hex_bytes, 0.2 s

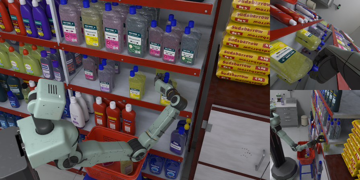R 185 974 1263, 33 14 93, -94 0 34, 25, tips 21 36 148, 28 81 150, 5 80 150, -16 76 146. Base. Camera 2247, 0 64 77, 100 0 0

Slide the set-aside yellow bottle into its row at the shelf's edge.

846857811800800800E478196BE8738028E68407FF881827800800800800800800
